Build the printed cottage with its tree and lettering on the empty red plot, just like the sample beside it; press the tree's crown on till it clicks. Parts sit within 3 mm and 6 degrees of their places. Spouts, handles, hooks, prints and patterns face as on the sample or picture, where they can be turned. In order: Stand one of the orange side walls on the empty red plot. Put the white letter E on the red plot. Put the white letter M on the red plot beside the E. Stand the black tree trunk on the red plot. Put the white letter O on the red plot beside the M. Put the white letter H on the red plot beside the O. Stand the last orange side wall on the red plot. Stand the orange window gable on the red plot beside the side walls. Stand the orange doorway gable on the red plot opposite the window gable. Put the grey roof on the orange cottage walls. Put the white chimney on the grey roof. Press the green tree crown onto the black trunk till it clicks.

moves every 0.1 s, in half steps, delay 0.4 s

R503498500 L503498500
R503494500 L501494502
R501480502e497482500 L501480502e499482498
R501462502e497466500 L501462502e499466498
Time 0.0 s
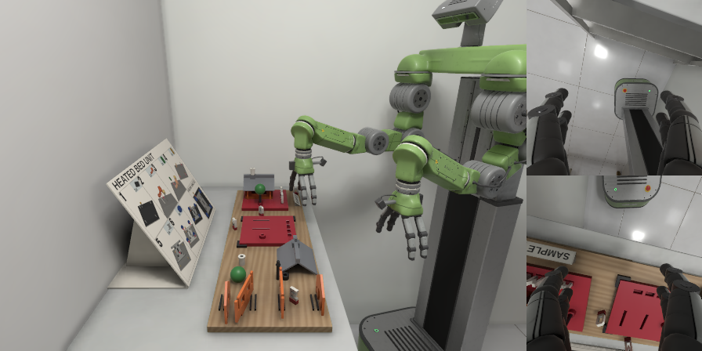C519 R534623538500600500524500403126t518426647i518574647m482574647r482426647e605577564 L592623452500600500476500597126t518574647i518426647m482426647r482574647e660587479

R501448502e497454500 L503448500e497456500
R503450500e499452498 L503450500e497456500
R503450500e499452498 L503452500e497456500
R503456500e500456500 L501456502e499456498
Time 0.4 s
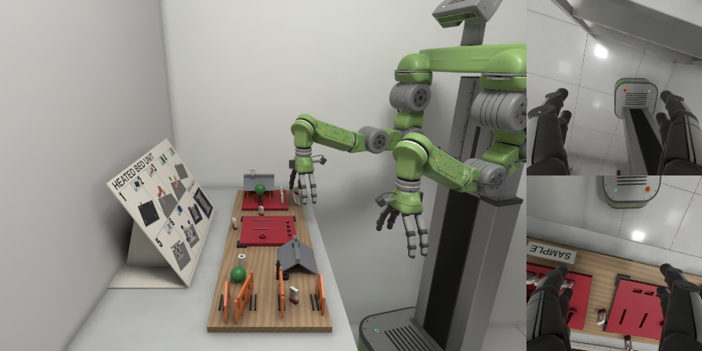C519 R534620538500600500524500403126t518426647i518574647m482574647r482426647e605576564 L592620452500600500477500597126t518574647i518426647m482426647r482574647e660586479

R501464502e500462500 L501462502e500458500
R501478502e500474500 L503478500e501472502
hold
hold
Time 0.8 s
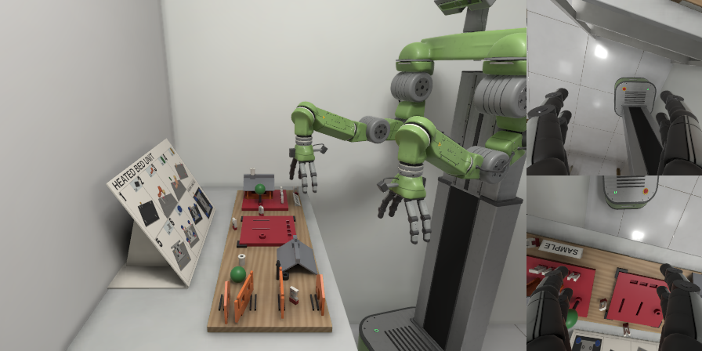C519 R534610538500600500524500403126t518426647i518574647m482574647r482426647e605566563 L592610452500600500476500597126t518574647i518426647m482426647r482574647e659576479

hold
L501498502
hold
B503503497
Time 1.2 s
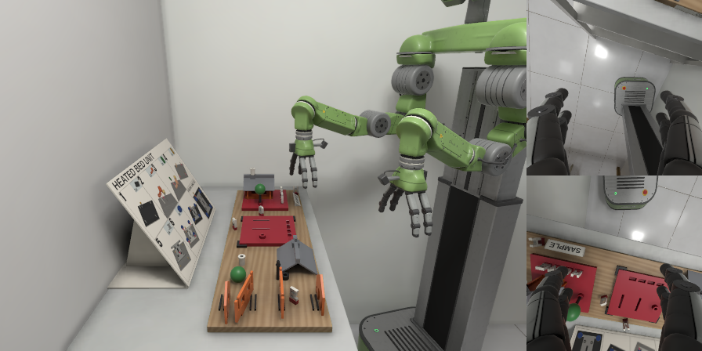C519 R534606538500600500524500403126t518426647i518574647m482574647r482426647e605560564 L593606452500600500476500597126t518574647i518426647m482426647r482574647e660570479

B512509490
B524519480
B535527471
B542533465
B548537461
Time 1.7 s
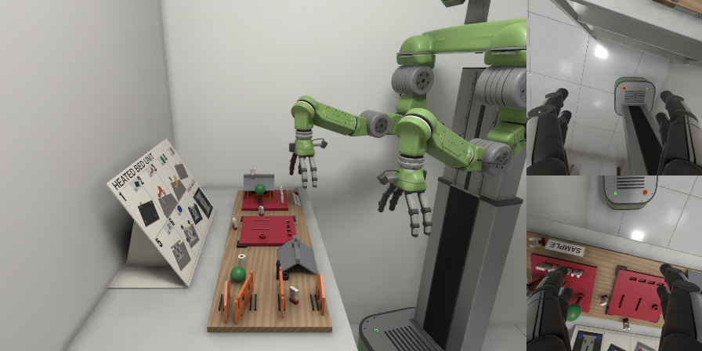C519 R534606538500600500523500403126t518426647i518574647m482574647r482426647e605560563 L592606452500600500477500597126t518574647i518426647m482426647r482574647e659570479

B549538460
B546536461
B540530466
B531524473
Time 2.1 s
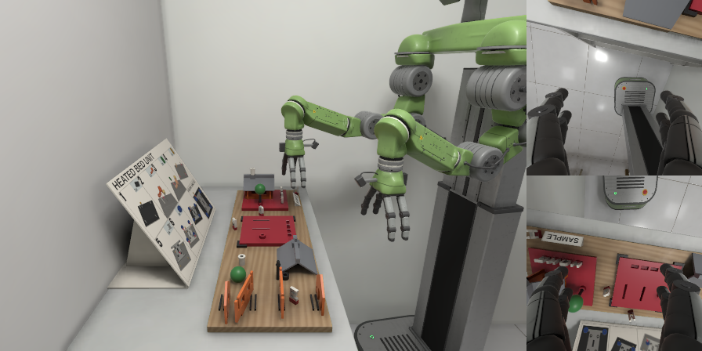C519 R523606536500600500514500401126t518426647i518574647m482574647r482426647e596560556 L573606445500600500486500599126t518574647i518426647m482426647r482574647e645570467

B520515483
B509507492
hold
hold
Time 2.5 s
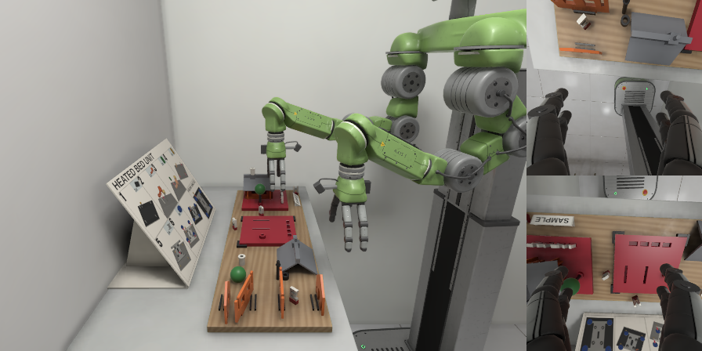C519 R507606532501600500504500400126t518426647i518574647m482574647r482426647e584560545 L548607437500600500496500600126t518574647i518426647m482426647r482574647e622570452

hold
hold
hold
hold
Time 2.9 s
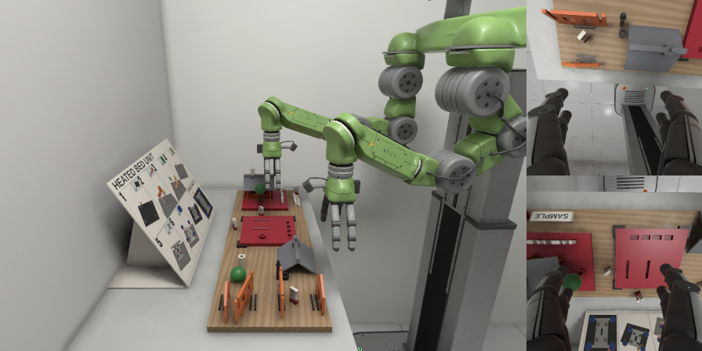C519 R505606534500600500502500400126t518426647i518574647m482574647r482426647e581560543 L544606437500600500498500600126t518574647i518426647m482426647r482574647e616570448

hold
hold
hold
hold
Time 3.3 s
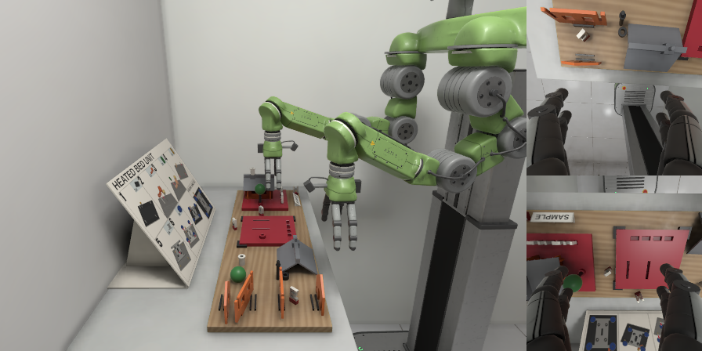C519 R505606534500600500502500400126t518426647i518574647m482574647r482426647e580560543 L544606437500600500498500600126t518574647i518426647m482426647r482574647e615570448

R496494508500488500500t500505500i500495500m500495500r500505500 L495496496500510500500t500494500i500506500m500506500r500494500
R487490515500476500500t500511500i500489500m500489500r500511500 L483496491500522500500t500489500i500511500m500511500r500489500
R475494527500456500500t500511500i500489500m500489500r500511500 L467504483500538500500t500489500i500512500m500512500r500488500
R467500535500440500500t500509499i500489499m500489499r500511499 L458514474500552500500t500491500i500511500m500511500r500489500
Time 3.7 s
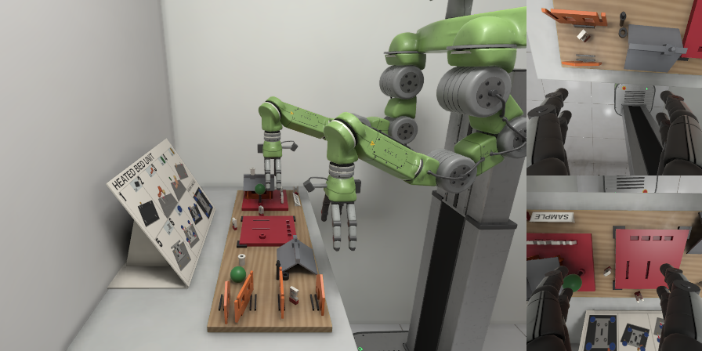C519 R505606533500600500502500400126t518426647i518574647m482574647r482426647e580560543 L544606437500600500498500600126t518574647i518426647m482426647r482574647e615570448

R503498500500500500500t500507500i500489500m500489500r500511500 L504500502500500500500t500493500i500511500m500511500r500489500
Rt500505500i500489500m500489500r500511500 Lt500495500i500511500m500511500r500489500
Rt500506500i500488500m500488500r500512500 Lt500495500i500511500m500511500r500489500
Rt500507500i500489500m500489500r500511500 Lt500494500i500511500m500511500r500489500
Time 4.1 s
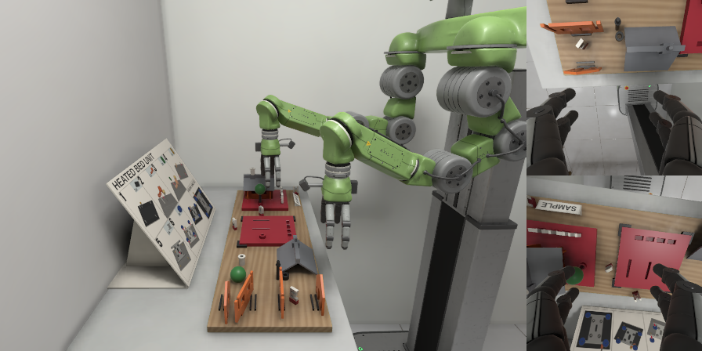C519 R503605535500600500512500401109t518437647i518562647m482562647r482438647e578559544 L541606436500600500508500600109t518563647i518438647m482438647r482562647e612570448

Rt500508500i500489500m500489500r500511500 Lt500492500i500511500m500511500r500489500
Rt500508500i500488500m500488500r500512500 Lt500491500i500511500m500511500r500489500
Rt500508500i500488500m500488500r500512500 Lt500491500i500512500m500512500r500488500
Rt500509500i500488500m500488500r500512500 Lt500491500i500512500m500512500r500488500
